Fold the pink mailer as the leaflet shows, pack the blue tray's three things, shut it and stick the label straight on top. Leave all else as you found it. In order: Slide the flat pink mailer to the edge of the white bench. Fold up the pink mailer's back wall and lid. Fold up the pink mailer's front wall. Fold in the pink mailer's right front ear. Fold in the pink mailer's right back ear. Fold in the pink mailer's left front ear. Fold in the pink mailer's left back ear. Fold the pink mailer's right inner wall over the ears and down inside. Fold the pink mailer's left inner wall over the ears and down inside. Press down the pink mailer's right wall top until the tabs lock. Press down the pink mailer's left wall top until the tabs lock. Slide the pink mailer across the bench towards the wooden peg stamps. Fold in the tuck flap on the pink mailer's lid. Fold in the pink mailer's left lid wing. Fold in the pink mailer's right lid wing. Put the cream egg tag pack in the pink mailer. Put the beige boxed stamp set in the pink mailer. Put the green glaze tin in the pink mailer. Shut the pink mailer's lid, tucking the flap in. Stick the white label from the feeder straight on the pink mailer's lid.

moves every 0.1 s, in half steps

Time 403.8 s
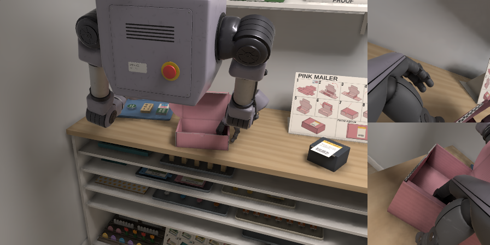C527 R553680571490599495401491512030t515525624i522568625m505570625r487569621l467570610e551617503 L498647608588536468466500406052t515487624i523420626m505420626r486420622l465419610e427626521

R500502500501496506500t500504500i500495500m500495500r500495500l501495500 L500506517499506502500
R501502498500510500500t500504500i500495500m500495500r500495500l501495500 L503508524499508502500
R502500497500520500500t500504500i500495500m500495500r500495500l501494500 L502508528502510501500
R502500497500524500500t500504500i500495500m500495500r500495500l501494500 L504510532502510501500
R504500498500522500500t500504500i500495500m500495500r500495500l501494500 L502510531502508501500
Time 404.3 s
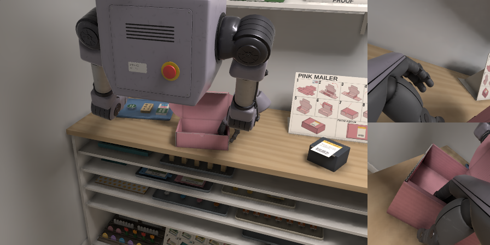C527 R553680570487599497403488520016t515531624i522560625m505563625r488561621l469562610e552619500 L498649614585537462459500409052t515487624i523420626m505420626r486420622l465419610e430622531

R501502498500516500500t500504500i499495500m500495500r500495500 L503506520500506500500
R501502498500510500500t500502500i499495500m500495500r500495500l500500499 L500502507
R501504498500506500500t500500499i499494500m500495500r500497500
R501508498i499495500m500495500r500501500
R500514500m500495500
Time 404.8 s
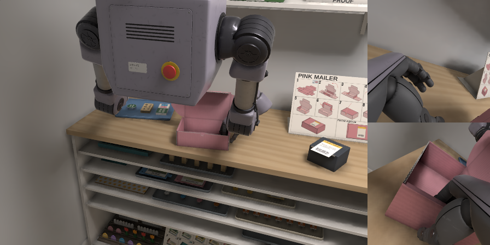C527 R553681570487599498405489529008t515531624i521553626m505555625r488557622l469561609e551621497 L498650617584537460457500410052t515487624i523420626m505420626r486420622l465419610e432620535

R500518500t500502500i500497499m500499500r500499499l500501500
Rt502520494i499489495m500496497r500497499
R502510497t504537484i499482491m500493496r500495498l499500500
Rt506544476i498477488m500490495r500495498l500499500
Rt506542477i498476487m500489495l500499500
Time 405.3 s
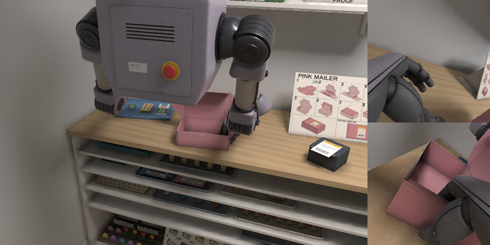C527 R553682570487599498405488529004t514534624i521551625m505554624r488556621l469561609e552621497 L498650617584537460457500410052t515487624i523420626m505420626r486420622l465419610e432620535

Ri498475487r500495498
Rm500488495r500494498l500499500
L500500500
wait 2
R498514499 L486500468499486502500
R498518499 L475500435500474503500
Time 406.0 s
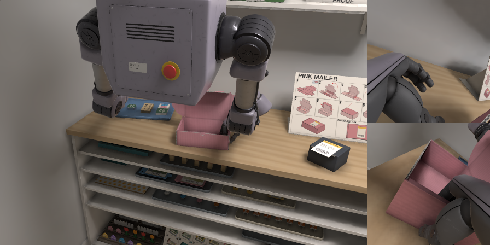C527 R553682571487599498405488528003t514534624i521551626m505553624r488556621l469560609e552621497 L497650614586538465462499407052t515487624i523420626m505420626r486420622l465419610e430622532

R499522494 L472504419500472500500
R499526494 L484500432501474498500
L516498440500478497500
L548498443498484499500t500505501
L568494467498492499500
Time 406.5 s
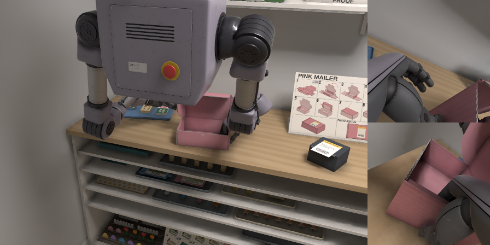C527 R553682571487599498405488528003t514534624i521551625m505553624r488556621l469560609e552620497 L500649599591538482480500402048t514483624i523420626m505420626r486420622l465419610e427630506

L573492490t501506501
L571492518t501506500
L565496536t502503500
L552498551
L540500558t502499500
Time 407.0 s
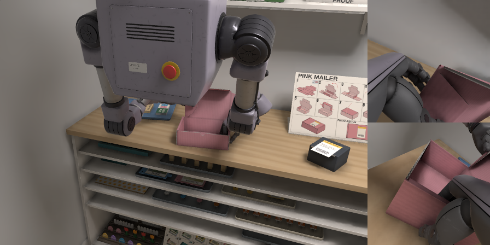C527 R553682571487599499405488528003t514534624i521551625m505553624r488556621l469560609e552620497 L515648606591537482480499402057t515491625i523420626m505420626r486420622l465419610e445630510

L521502539t501497500
Lt501496500
L500502500t501494500
L498500499t501493500
L495500497t501493500
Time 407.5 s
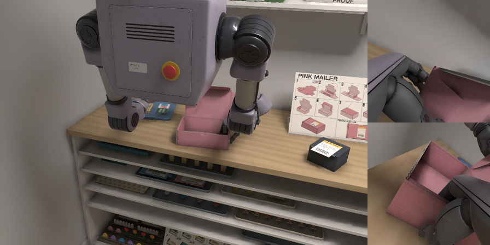C527 R553682571487599499405488528003t514534624i521551625m505553624r488556621l469560609e552620497 L517648610591538482480500402056t515490625i523420626m505420626r486420622l465419610e448628515

L476500475500498500500t501492499
L451500455
L428502454t500495499
L418500467
L415492482t499499500
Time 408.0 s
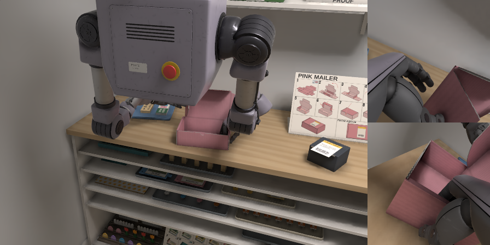C527 R553682571487599499405488528003t514534624i521551625m505553624r488556621l469560609e552620497 L502648602591538483482500402048t516483624i523420626m505420626r486420622l465419610e435630507

L421488491t499502501
L446490496t499503501
L477496498
Lt500502500
hold
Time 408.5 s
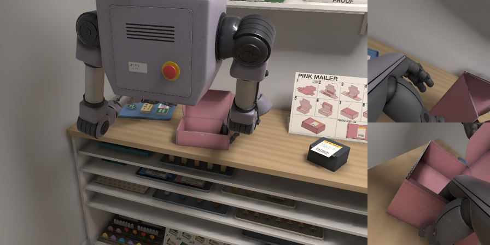C527 R553682571487599499405488528003t514534624i521551625m505553624r488556621l469560609e552620497 L494646601591537483481500402051t515486624i523420626m505420626r486420622l465419610e423629506

hold
R499524492 L497500493503504502500
R499512494 L488500469521520508500t500501500i500499500r500499500l500499500
R498500496t504532486i498481491m500492496r500496498l500499500 L478500441538540515500m500499500
R497498498t501512497i499493498m500497499r500499499 L475502428548550519500
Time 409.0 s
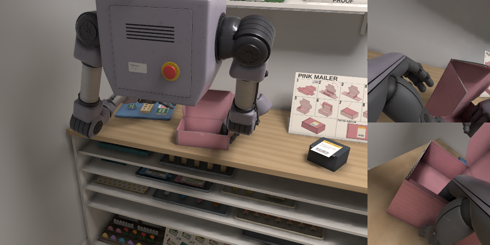C527 R553682571487599498405488528004t514534624i521552626m505554624r488556621l469560609e552621497 L490647593584548474464515408053t515487624i524419626m505419626r486419622l465419610e417628506

R498496499t500499500i500499500m500500499r500500499l500501500 L479502433549552517500t500501500i500499500r500499500l500499500
R502490501i500500499m500501500r500501500 L482504443549552517500
R502484501t500501499i500499499m500499499r500499500l500501500 L486506451546550518500m500499500
R499480502500498497500m500499500r500500501 L492508460547550516500
R498480503499496494500t500501499i501506501m500502500r500503500l499503500 L499508470548550515500t500501500i500499500r500499500
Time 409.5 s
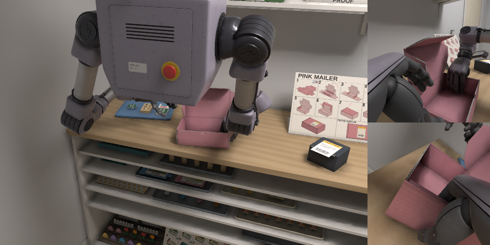C527 R553678571489599497405490528008t514529624i521550626m505554624r488556621l469561609e551621497 L486649580562572468426539445055t515488624i524418626m505418625r486418622l465418610e409625507

R492482511496486482500t501498499i501506498m500507500r499507500l499506500 L507512476553554515500
R488480516494480471500t501502499i501512499m500504500r500503500l499503500 L519514477558558514500t500501500m500499500l500499500
R491474513497482480500t501499500i501515499m500505501r500504500l499504500 L527520475558560514500
R498468499499490502500i501508500m500503501l499503500 L533524474557558516500t500502500i500499500m500498500r500499500l500498500
R512460486503496524500t500496501i500505501m500507501r499506500l499507500 L538530473547548521500m500499500
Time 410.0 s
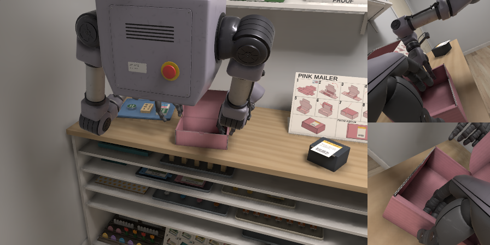C527 R552671572498600494401499517020t515529624i522565625m505561625r488562621l468568609e545618502 L491655574538591485409539509058t515489624i524417626m505417625r486417621l464416610e424628511

R517452483505498538500 L538536481539536525500i500498500m500499500r500498500
R518452481508498545500t500494500i500504500m500507500r499507500l499507500 L537556492524520532500t500502500i500498500m500498500r500498500l500499500
R519452479506500546500t500498500i500501500m500502500r500502500l500502500 L537574499515508538500t500499500i500500499m500501500r500501500l500501500
R526458484503502541500t500496500i500504500m500504500r500504500l499504500 L529572504507502535500t500494500i500503500m500502500l500502500
R531464490496508537500t500498500i500502500m500502500l500502500 L515562503506500529500t500498500i500501500m500501500r500501500l500501500
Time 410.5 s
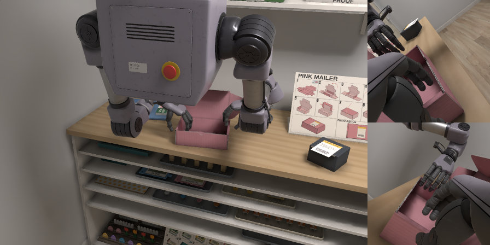C527 R556659568464593499408464516031t515523624i522569626m505569625r487570621l466575609e561619496 L498670573511599497404511526055t515488624i524418625m505417625r486417622l464417610e452630507

R540470496482522532500t500495500i501505500m500506500r500505500l499505500 L499548504507498525500t500497500i500503500m500504500r500503500l501502500
R552474500469534530500t500498500i500502500m500502500r500502500l500501500 L493540503507498522500t501491499i500506500m500503499r500505500l501505500
R561478504458544532500t500495500i500504500m500504500r500504500l499504500 L493534503506498516500t500499500i500501500m500501500r500501500l500500499
R560480508452552533500t500498500i500502500m500502500r500502500l500502500 L493530503504498512500t500499500i500502500m500503500r500503500l500501500
R555482512450554529500t500495500i500505500m500505500r500505500l499504500 L494530501t500489499i500506500m500504500l500501500
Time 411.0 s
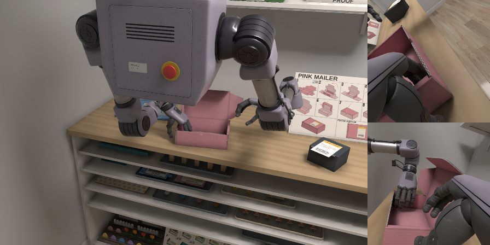C527 R569652569437577490433454559041t515518624i523574626m505574625r487575621l465580609e578615493 L496680574496600501403495525048t515484624i523421625m505421625r486421622l465419609e459628505

R546486515452552527500t500498500i500502500m500502500r500502500l500502500 L497530500t499500500i500501500m500501500r500501500
R534488524453552528500t500495500i500504500m500504500r500504500l499504500 L497530500t500502500i500500501m500501500r500501500
R525490530455550529500t500498500i500502500m500502500r500502500l500502500 L497532500i500497500l500501500
R522490535454554534500t500495500i500505500m500505500r500505500l499503500 L494532501i500496501m500498501
R521490539453556535500t500498500i500502500m500502500r500501500l500501500
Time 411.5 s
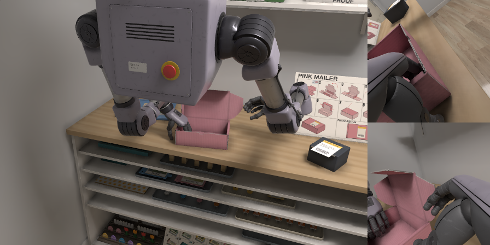C527 R576648576416554496480475595052t515513624i523579626m505579625r486580621l464584609e583615487 L497682574498600500403498525044t515484624i523426624m505425624r486422622l465421609e458628506

R522492545454554534500i500502500m500502500r500502500l500502500 Li501494502m500496502
R522494552459546530500i500501500l500500501 Li501493502m500496502
R520498561473532520500t500501500l500499500 L493530495i501492503m500495503
R519500570485520511500l501497500
R503506578494510505500 Li501491503m500495503
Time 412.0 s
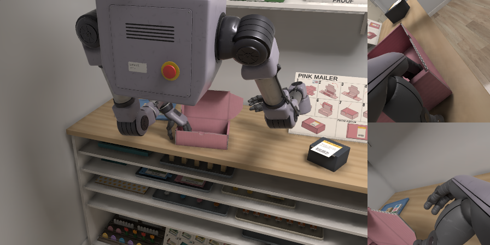C527 R581647592408536512513500599053t515513624i524580626m505580625r486581621l464583609e583613492 L497682575499600501403498525045t515484624i523426625m505423625r486422622l465421609e458628506

R485514580l500498500 Li501490502
R456514562 L494532491501498508500m500495502
R441510532 L494532491i501489502m500495502
R452512505 Li501490502
hold
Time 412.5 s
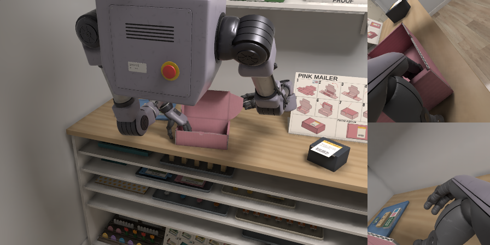C527 R571649604407536512513500599053t515513624i524580626m505580625r486581621l465582609e577607506 L497681576499600501403499525048t515484624i523421626m505421626r486422622l465421609e458628506

Li501492501m500497502
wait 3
Li501494500m500497501
R502504494
hold
Lm500498502
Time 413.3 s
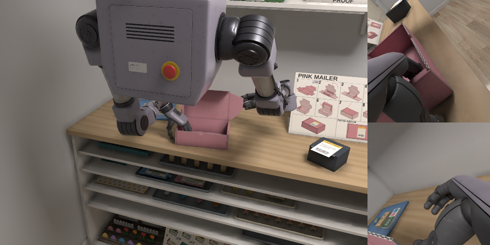C527 R572649604408536513514500599053t515513624i524580626m505580625r486581621l465582609e577608505 L497681576499600501403499525048t515484624i523421625m505422625r486422622l465421609e458629506

Li500495501
hold
R498502486498498499500
R490502459498494499500
R480504435
R469506429 L492532487i500495502
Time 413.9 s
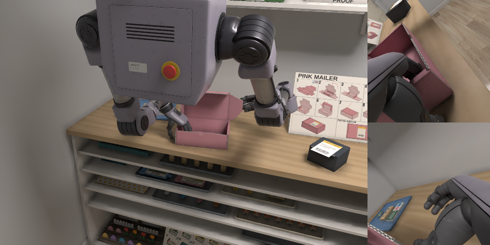C527 R569650595408537510511501599051t514515624i524580626m505580625r486581621l465582609e575614498 L497681575499600501403499525047t515484624i523422625m505422625r486422622l465421609e458629506

R457504440502504501500t501499500
R440502457500510503500
R427498478499510502500t502496501 Li500495501
R423494504499506502500t502496501
R432494527t502496501 Lm500497501
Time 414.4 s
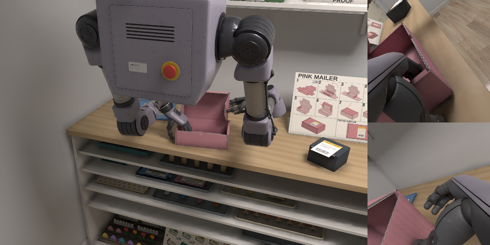C527 R554649590408537515517501599053t514513625i524580626m505580625r486581621l465582609e563625484 L497681575499600501403499525047t515484624i523422626m505422626r486422622l465421609e458629506

R445496547t502497500
R460498560
R475502563t502500500
R489504551t501502500 Li500496500
R497504525t501504500
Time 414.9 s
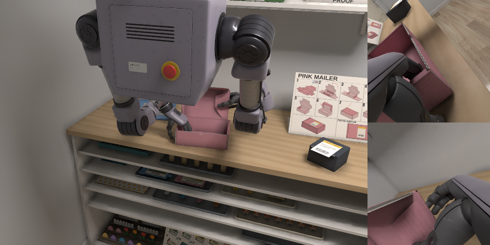C527 R547649604408536515516501599057t516509625i524580626m505580625r486581621l465582609e557620497 L497681575499600501403499524047t515484624i523421625m505422625r486422622l465421609e458629506

Rt501505500
Li500497501
R500502497500502500500t500506500
hold
Rt500506499
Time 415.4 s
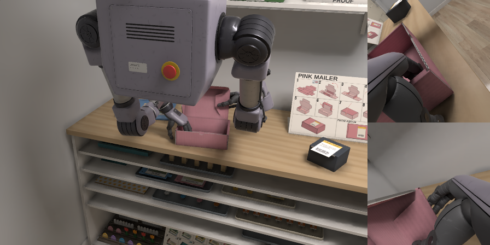C527 R547649605408536516517501599054t516511625i524580626m505580625r486581621l465582609e557619498 L497681575499600501403499524047t515484624i523422625m505422625r486422622l465421609e458629506

Rt500506499
Rt500506499
hold
hold
R510502465t500504500
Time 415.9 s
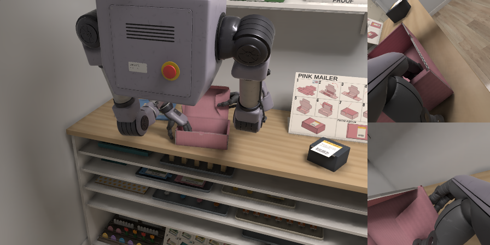C527 R547649604408536516517500599052t516514624i524580626m505580625r486581621l465582609e557619498 L497681575499600501403499524047t515484624i523422625m505422625r486422622l465421609e458629506

R522502435t499504500 Li500498502
R544506421
R562500436t499501500
R576494448t500499501
R574488457t500497501
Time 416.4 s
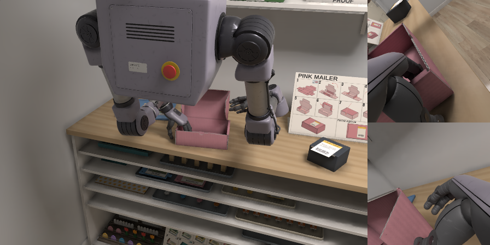C527 R561648589408537516517500598050t515516624i524580626m505580625r486581621l465581609e565624484 L497681575499600501403499524047t515484624i523422626m505422626r486422622l465421609e458629506

R550492471t500497500 Li500498501
R518498488
hold
Li500498500
hold
hold
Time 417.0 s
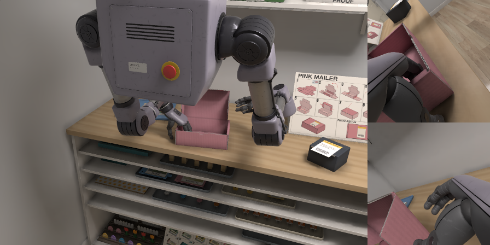C527 R565647587408536516517501599052t515513624i524580626m505580625r486581621l465581609e571623481 L497681575499600501403499524047t515484624i523422625m505422625r486422622l465421609e458629506

Lm500497501
R498502496
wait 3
R522482462 L492500484500496507500t500503500i500496501m500494501r500497500l500498500
R545460426500500497500 L493472483500494507500t500502500r500498500
R568456408500502486500 L502460484500496500500t500505500i500495500m500492500r500495500l499496500
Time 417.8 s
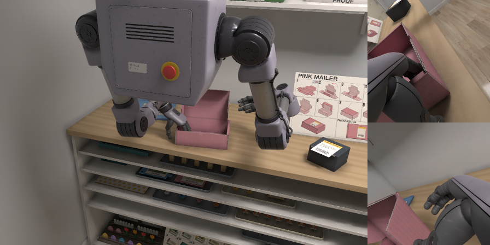C527 R569643580409537516517501598052t515513624i524580626m505580625r486581621l465581609e575624474 L495680573497600500403497522053t515486624i524419626m505417626r486420622l465420610e458629504

R577458419502504472500 L510460497500500493500t500502500i500499500m500499500r500498500l500498500
R579462426505506452500 L507472500498502489500t500505500i500497499m500499499r500495500l499496500
R576468424506506433500 L507474497496502485500t500503500i500499499r500497500
R570468425510502424500 L500462497495502479500t500506500i500496500m500497500r500495500
R561468431513498423500 L488444496495500477500t500502500i500499500m500499500r500499500l500499500
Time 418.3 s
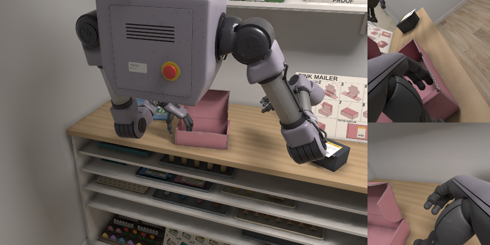C527 R589635560435573522519488597052t515513624i524580626m505580625r486581621l465581609e591617449 L498670572509600498403509523061t515491624i524415625m505414625r486415622l464415610e454630504

R546470435515492423500 L470428494495498479500t500504500i500497500m500497500r500496500l500499500
R530472438517486424500 L451424493496490485500t500501500i500499500m500499500r500499500l499497500
R505474447518480429500 L423440504498468499500t500504500i500496500m500496500r500496500
R490476456519478435500 L404460518499448512500t500501500i500499500m500499500r500499500
R488486472514484459500 L401478533500452514500t500504500i500496500m500496500r500496500l499497499
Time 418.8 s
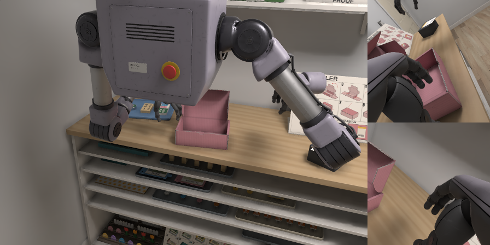C527 R597628546489594531492468594052t515513624i524580626m505580625r486581621l465581609e599606428 L483654573515599499401515503069t515495624i524411625m505411625r485411622l463412609e431631503

R495496489506492485500 L412492548501468513500t500501500i500499500m500499500r500499500l500498499
L424502569501488508500t500505500i500496500m500496500r500496500l499496498
L433508585501500506500t500502500i500499500m500499500r500499500l500499500
L433512587499504504500t500505500i500496500m500496500r500496500l499497499
L432512586499502504500t500501500i500499500m500499500r500499500l500500501
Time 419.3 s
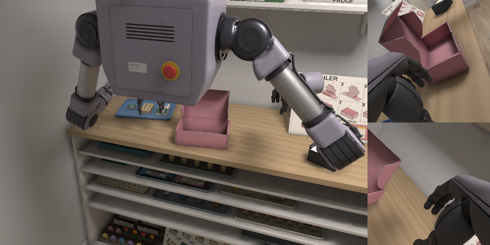C527 R597627545494594533486466593052t515513624i524580626m505580625r486581621l465581609e600605426 L463654591508600501401508491077t515499624i525408625m505407625r485407622l462408608e411623516

L429510580501500506500t500504500i500496500m500496500r500495500l499496499
L431510574t500504500i500495500m500495500r500495500l499496498
L458506546500498503500
R500500500
L500502500
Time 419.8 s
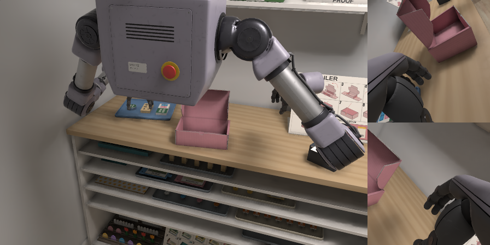C527 R596627545494594533486466593052t515513624i524580626m505580625r486581621l465581609e600605426 L450656605506600501401506490088t514505624i525401625m505401625r485402622l461404606e406617528

hold
hold
hold
R502500501
R502500504
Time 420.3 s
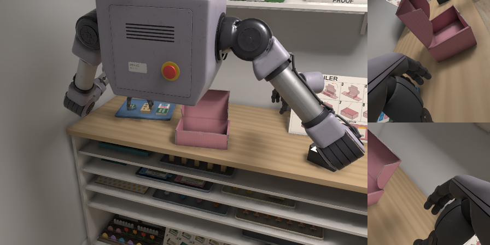C527 R597627545494594533486466593052t515513624i524580626m505580625r486581621l465581609e600605426 L450656605505600501401505490088t514505624i525401625m505401625r485402622l461403606e406617527

hold
hold
hold
B501501497
B506505485
L502500501 B513511468
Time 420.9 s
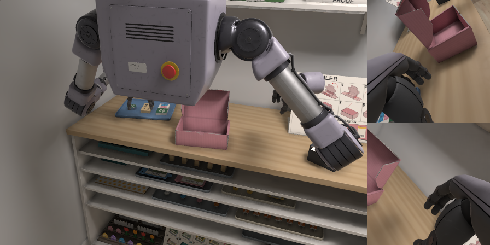C527 R598627544495594533487467593052t515513624i524580626m505580625r486581621l465581609e599605426 L452657606505600501400505492088t514505624i525401625m505401625r485402622l461403606e407617529

B520516450
B525519439
B528521431
B528522431
B526521435
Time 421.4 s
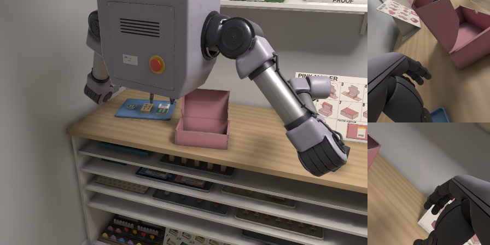C527 R608627535502594534508466594052t515513624i524580626m505580625r486581621l465581609e584605419 L479656626505600500401505513088t514505624i525401625m505401625r485401622l461403606e419617560

B521517448
B516512462
B508506480
hold
hold
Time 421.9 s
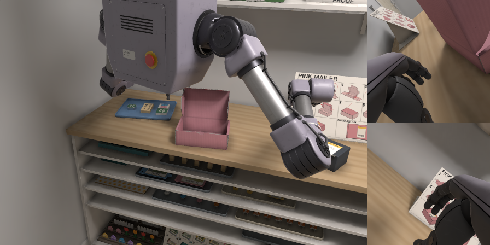C527 R613627529506594533518466592052t515513624i524580626m505580625r486581621l465581609e575605416 L495656635505600499403505524088t514505624i525401625m505401625r485401622l461403606e428617576

hold
hold
hold
L485502536499498502500t501501500r500499500
L471506572500496503500t501502500i500499500m500498500r500498500l500499500
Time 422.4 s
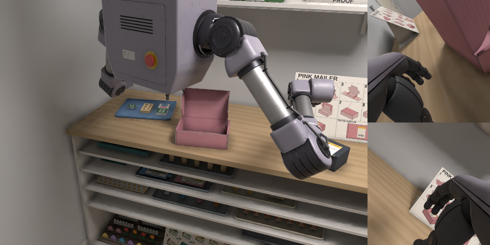C527 R613627528506594533518467592052t515513624i524580626m505580625r486581621l465581609e575606416 L494657636505600499403505524089t515505624i525401625m505401625r485401622l461403606e428616577

L457504592500494503500t500505500i500495500m500495500r500495500l499496498
L451506583500494503500t500501500i500499500m500499500r500499500l500499500
L444508576502492504500t500503500i500497500m500497500r500497500l500498499
L440510578502492504500i500499500
L435510574501490506500t500504499i500496499m500495500r500495500l499496498
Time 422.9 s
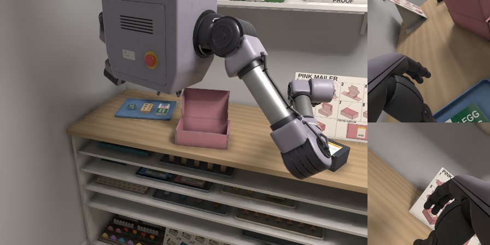C527 R612627528506594533518466592052t515513624i524580626m505580625r486581621l465581609e575605416 L481659658502600499402502518096t515509624i526397625m505397625r484397622l461400604e431607590

L439508565501490506500
L461504538
L484502513
hold
hold
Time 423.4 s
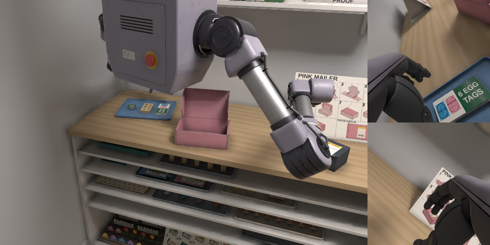C527 R613627528506594533518466592052t515513624i524580626m505580625r486581621l465581609e575606416 L472660667500600499401500514096t515512623i526397625m505394625r484393622l460398603e433602596

hold
Lr500502500
Lr502521500l502508504
Lr504552486l508536505
Lr505562457l512560486
Li500498499r503542447l510553459
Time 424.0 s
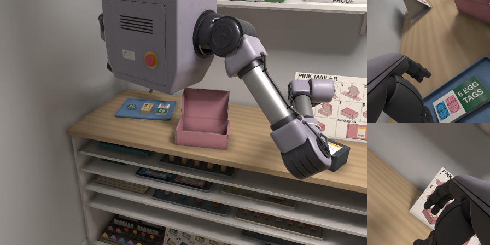C527 R613627528506594533518466592052t515513624i524580626m505580625r486581621l465581609e575606416 L472660667500600500401500514096t515512623i526397625m505394625r488445607l468435607e433602595

Lr500515460l505528455
Lr500499485l501506473
Lr500500495l500500489
L500502500t500498501i500499500m500502500r500500498l500499495
L503508492t500498500i500498499m500501500
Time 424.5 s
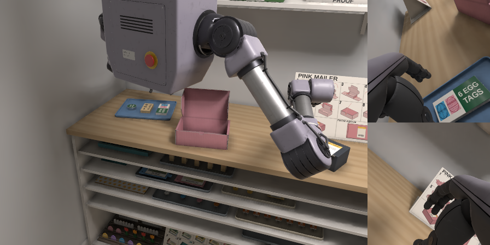C527 R613627528506594533518466592052t515513624i524580626m505580625r486581621l465581609e575606416 L472660667500600500401500514096t515512623i525399626m505394625r489460567l473463561e433602595

L507514483t500494502i500501500m500503500r500500498l500500498
L509520477t500496501i500499500m500501500r500500499
L509522480t500495501i500503500m500504500r500500501
L508526481t500496500i500504500m500505500r500500501
L507528483503500500500t500496500i500505500m500505500l500500501
